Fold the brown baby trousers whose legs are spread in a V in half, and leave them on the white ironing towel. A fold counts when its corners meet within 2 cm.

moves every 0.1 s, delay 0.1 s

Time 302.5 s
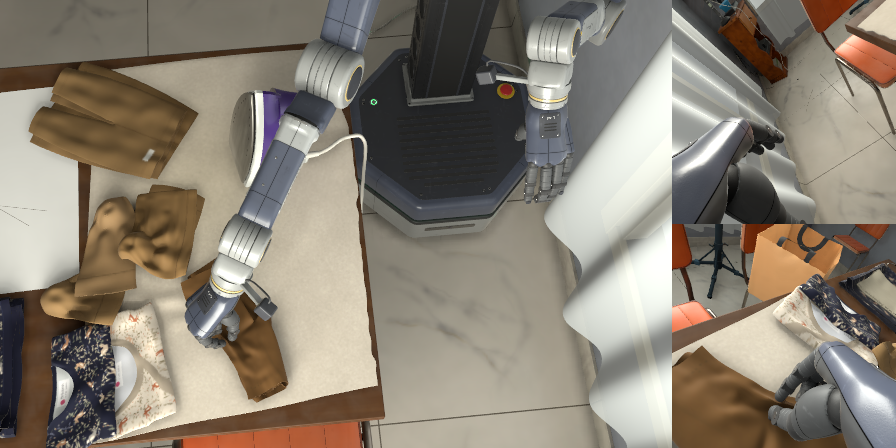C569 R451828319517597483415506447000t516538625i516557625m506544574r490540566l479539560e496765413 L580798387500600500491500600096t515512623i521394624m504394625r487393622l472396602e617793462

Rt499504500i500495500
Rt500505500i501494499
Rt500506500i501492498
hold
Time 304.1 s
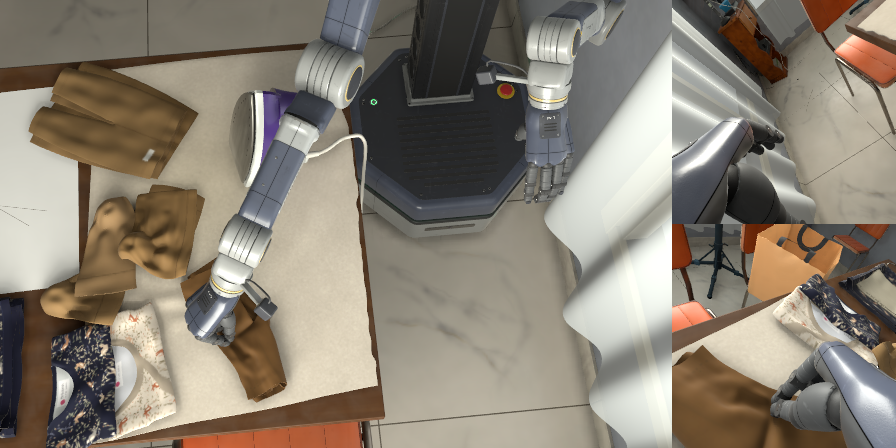C569 R451828319517597483415506447000t514542626i519550625m506544566r491540559l479540553e496765413 L580798387500600500491500600096t515512623i521394624m504394625r487393622l472396602e617793462

R507498503m500501498r499501498l500501499
R508499503m500501498l500501499
R508499504r499501499
R507498504r500502499
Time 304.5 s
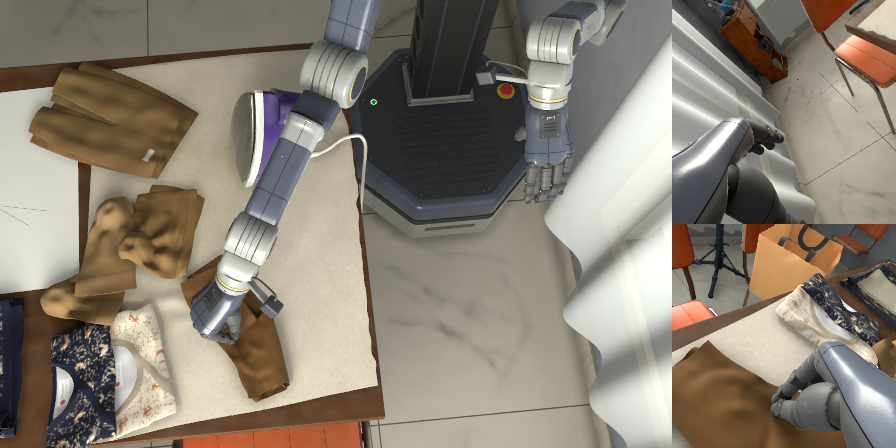C569 R453828320517597483415506447000t514542625i519550625m506545563r490542556l478541551e498768415 L580798387500600500491500600096t515512623i521394624m504394625r487393622l472396602e617793462

R506499503
R504499502
hold
R502499501
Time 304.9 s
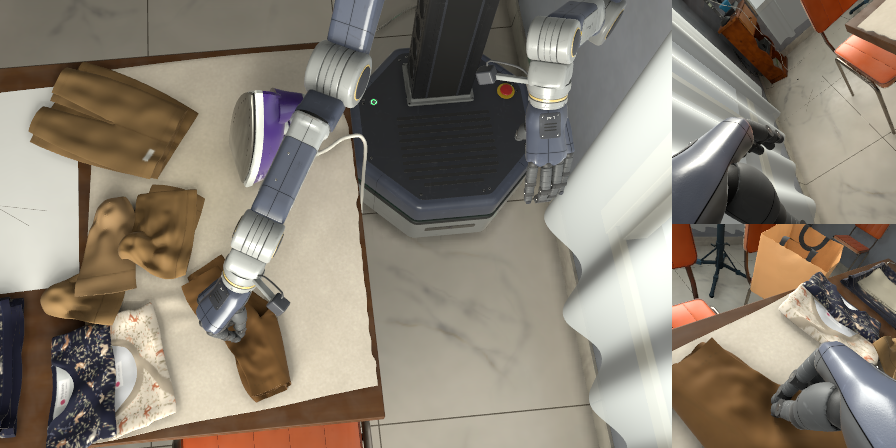C569 R455827320517597483415506447000t514542625i519550625m506545562r490543556l478542551e500770416 L580798387500600500491500600096t515512623i521394624m504394625r487393622l472396602e617793462

hold
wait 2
R501499499
R502499497
R502499496
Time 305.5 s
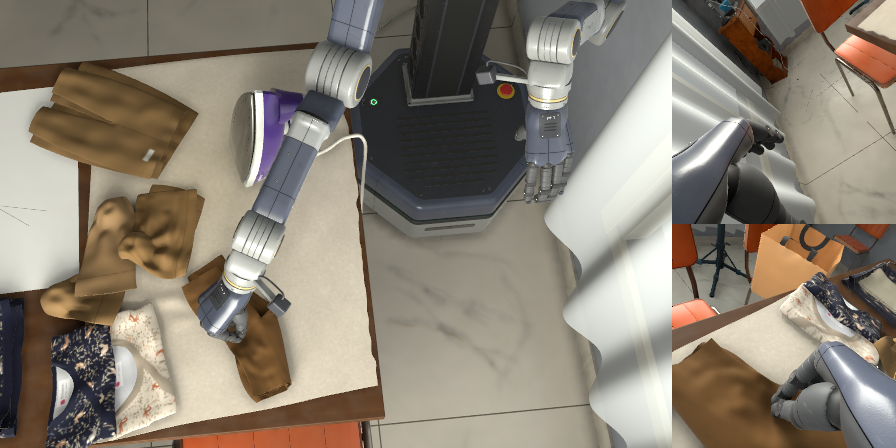C569 R456827320517597483415506447000t514542625i519550625m506545562r490543556l478542551e500770416 L580798387500600500491500600096t515512623i521394624m504394625r487393622l472396602e617793462

R502499496
hold
hold
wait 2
R500491501503502502500
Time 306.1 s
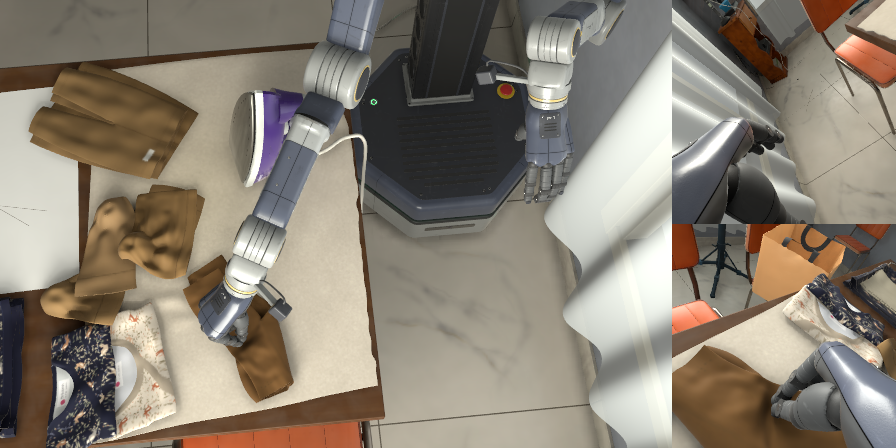C569 R456827318517597483416506447000t514542625i519550625m506545562r490543556l478542551e499768414 L580798387500600500491500600096t515512623i521394624m504394625r487393622l472396602e617793462

R499484503506505504500
R495479509508509505500
R491479517510513505500
R485482524510514505500
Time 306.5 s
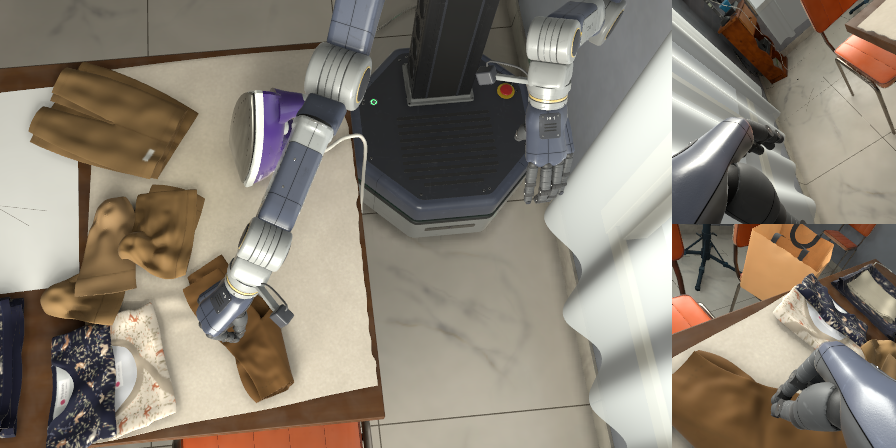C569 R454821321511599491410506456000t514542625i519550625m506545562r490543556l478542551e500765412 L580798387500600500491500600096t515512623i521394624m504394625r487393622l472396602e617793462

R479488531510515505500t501502499i498500500m500500502r500499501l500500501
R477498535509516504500t501501499m500499506r500498505l501499504
R477505534508516503500m500499508r500498507l501498506
R482511528505516503500t501505498i500496499m500499506
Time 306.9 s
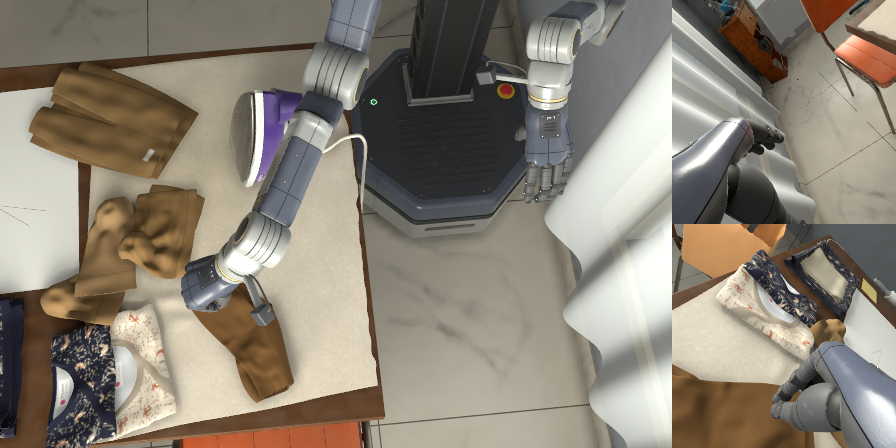C569 R446818333504600502403504476000t514541625i517552626m506545564r490542557l478541552e498765413 L580798387500600500491500600096t515512623i521394624m504394625r487393622l472396602e617793462

R488513519501516503500t502506498m500500504
R494514513499513503500i501495498m500500501
R497512508498510503500t502506498
R500510505t501507498
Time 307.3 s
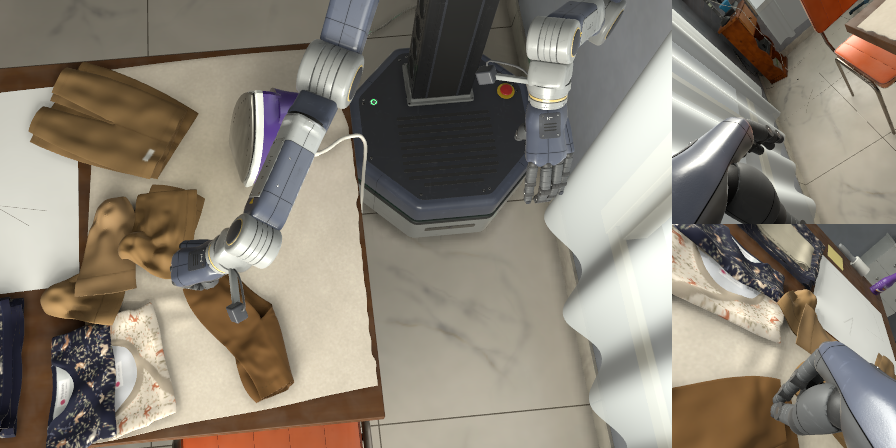C569 R440824342501600505400501499000t514541625i517552626m506544571r490541563l479540557e497765413 L580798387500600500491500600096t515512623i521394624m504394625r487393622l472396602e617793462

R501506502499501500500m500500499r500500499l500500499
R501503502t501506498m500500498
Rt502510498i502491497
Rt502515496i502486495m500500498r500500498l500501498
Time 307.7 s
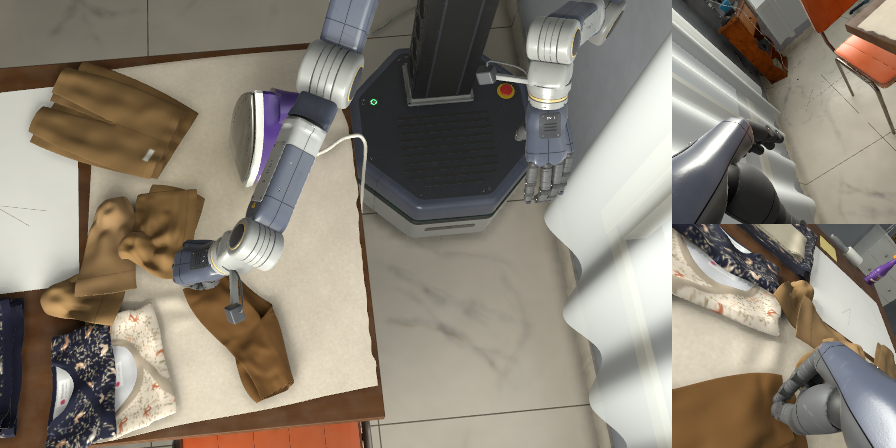C569 R439827343500600503400500504000t514542625i517552625m506544570r490541562l479540556e497765413 L580798387500600500491500600096t515512623i521394624m504394625r487393622l472396602e617793462

R501499501t502517495i502484494m500500497r500500497
Rm500500497l501501498
Rm500500497r500501497l501501498
Rm500500497l500501498
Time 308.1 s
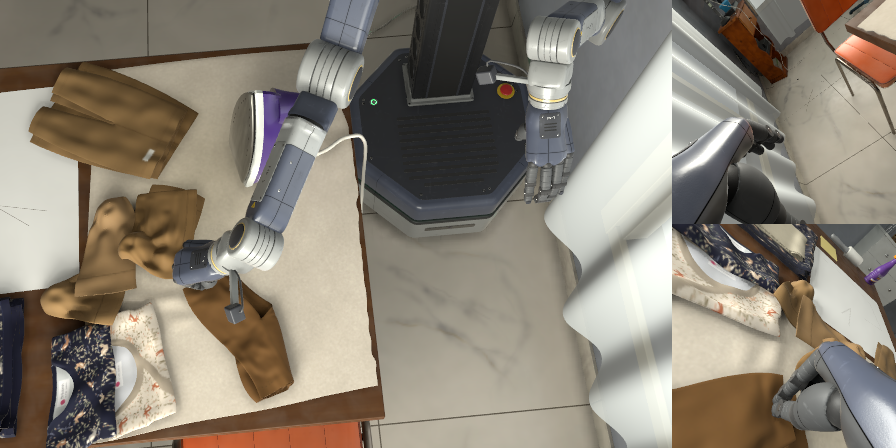C569 R439827343500600503400500504000t513542625i517551625m506544567r490541560l479540554e497765413 L580798387500600500491500600096t515512623i521394624m504394625r487393622l472396602e617793462

R501499502r500501498l500500498
R502499504501501500500m500501498r499501498l500501498
R503499506503501500500
R503499507504501500500m500501499
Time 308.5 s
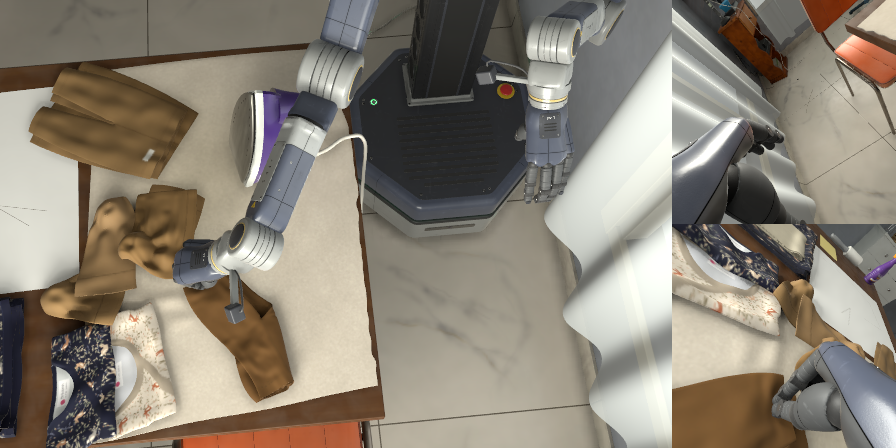C569 R439827343500600504400500504000t513542625i517551625m506544564r490542557l478541552e497765413 L580798387500600500491500600096t515512623i521394624m504394625r487393622l472396602e617793462

R503499508504501500500
R503499508504501500500
R503499507503501500500
hold
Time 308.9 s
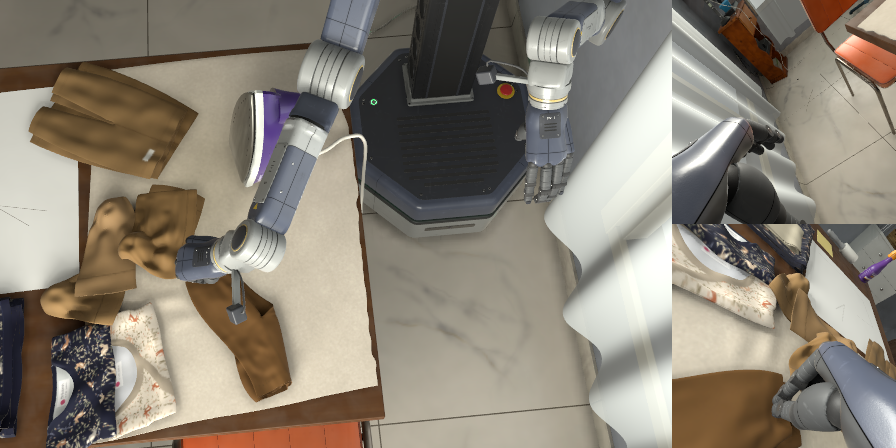C569 R441827346500599510400500506000t513542625i517551625m506545563r490543556l478542551e497765413 L580798387500600500491500600096t515512623i521394624m504394625r487393622l472396602e617793462

R501499502501500500500
hold
hold
R502491499499500500500
